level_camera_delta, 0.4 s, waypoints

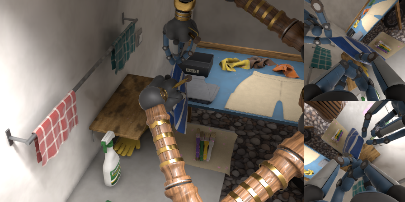R 89 735 1271, -8 100 2, -94 -8 32, 0, tips 0 -3 174, -25 0 111, 8 13 180, 18 0 144. L 61 820 1190, 25 47 85, 94 9 -32, 14, tips 0 15 178, -27 0 110, 1 -19 184, 12 0 139. Base. Camera 2206, -1 59 81, 100 1 0

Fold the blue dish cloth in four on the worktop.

R500500500t500502499i499500503m499496498r508500490 L500500500500500500524t500518502i501500504m500491500r505500490 B500500500
